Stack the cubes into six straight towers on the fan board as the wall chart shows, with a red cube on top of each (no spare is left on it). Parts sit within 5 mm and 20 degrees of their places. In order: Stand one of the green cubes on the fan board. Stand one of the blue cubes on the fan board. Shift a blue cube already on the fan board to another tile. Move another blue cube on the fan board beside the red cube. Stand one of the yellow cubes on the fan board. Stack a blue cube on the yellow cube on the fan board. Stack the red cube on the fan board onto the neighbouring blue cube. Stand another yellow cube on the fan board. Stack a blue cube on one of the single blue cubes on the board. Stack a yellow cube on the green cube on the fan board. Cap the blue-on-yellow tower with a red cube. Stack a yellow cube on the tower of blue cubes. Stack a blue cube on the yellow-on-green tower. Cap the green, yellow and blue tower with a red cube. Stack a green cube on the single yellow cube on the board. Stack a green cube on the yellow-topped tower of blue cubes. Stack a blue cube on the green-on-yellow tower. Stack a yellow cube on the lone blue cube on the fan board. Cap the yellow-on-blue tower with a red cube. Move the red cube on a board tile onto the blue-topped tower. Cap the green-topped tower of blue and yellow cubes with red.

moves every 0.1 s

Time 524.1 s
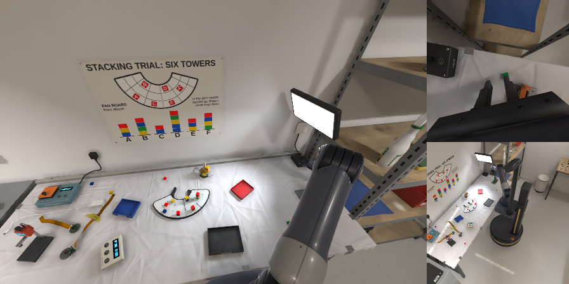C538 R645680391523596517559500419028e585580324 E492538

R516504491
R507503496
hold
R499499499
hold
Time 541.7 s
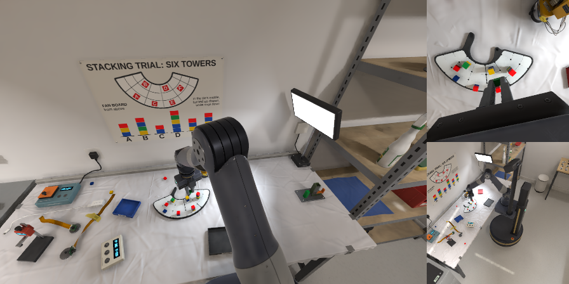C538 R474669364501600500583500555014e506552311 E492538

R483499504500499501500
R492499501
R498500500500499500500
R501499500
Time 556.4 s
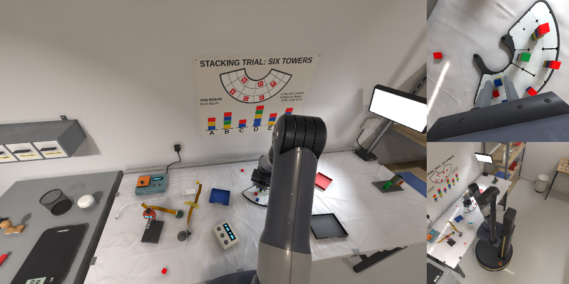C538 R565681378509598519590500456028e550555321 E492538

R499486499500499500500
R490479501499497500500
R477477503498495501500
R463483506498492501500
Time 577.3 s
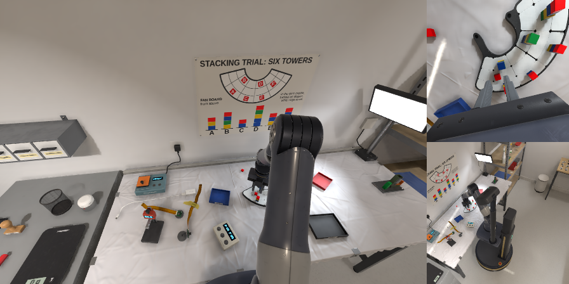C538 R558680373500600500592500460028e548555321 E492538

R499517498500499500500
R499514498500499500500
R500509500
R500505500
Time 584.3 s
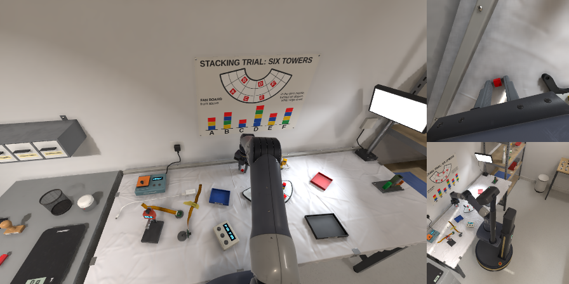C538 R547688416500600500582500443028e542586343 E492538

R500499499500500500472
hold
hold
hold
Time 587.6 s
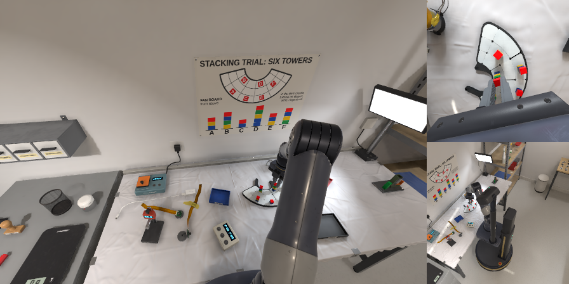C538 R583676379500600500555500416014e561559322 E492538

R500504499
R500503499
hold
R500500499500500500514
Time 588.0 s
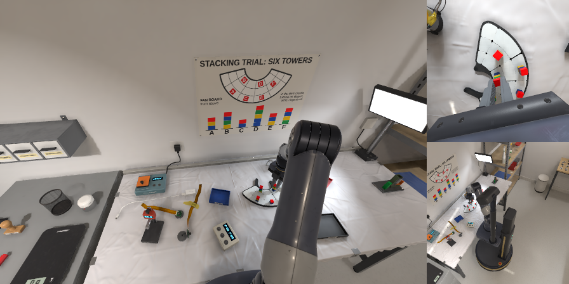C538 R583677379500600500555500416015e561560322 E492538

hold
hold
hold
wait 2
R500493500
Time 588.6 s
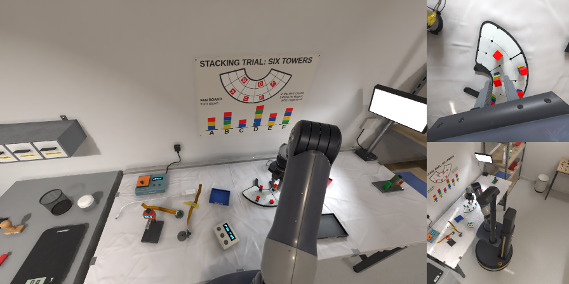C538 R583677379500600500555500416028e561560322 E492538

R500485499500499500540
R499474495500496500540
R499467492500491500540
R499469488500486500540
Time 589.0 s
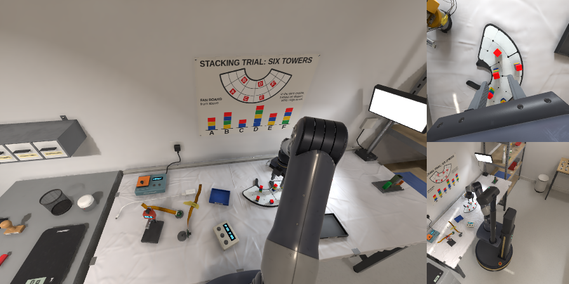C538 R583667377500600500561500420048e559554317 E492538

R500475485500483500540
R500478485500483500540
R499480485500483500540
R499482486500483500535
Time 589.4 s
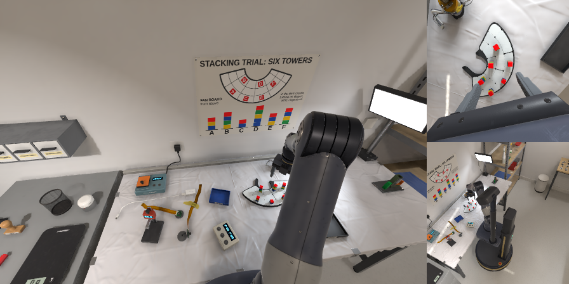C538 R583657371500600500579500439084e557547309 E492538

R499484488500485500500
R499488491500489499500
R500493494500493499500
R500497497500496500500
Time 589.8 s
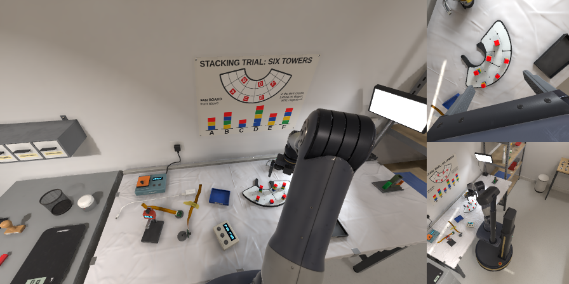C538 R583652367500600500589500454110e556544305 E492538

hold
hold
hold
hold
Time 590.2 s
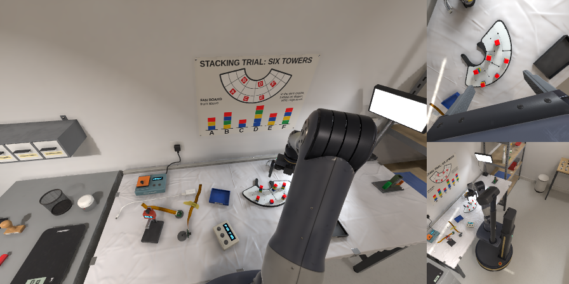C538 R583652367500600500589500455110e556544304 E492538

hold
hold
hold
hold
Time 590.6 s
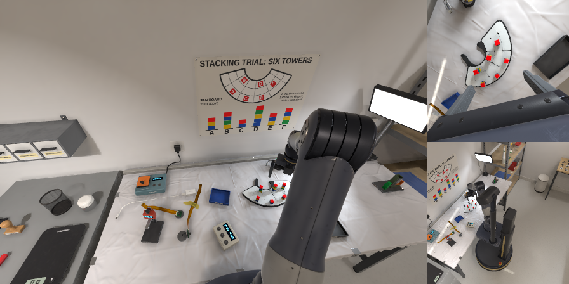C538 R583652367500600500589500455110e556544304 E492538

done
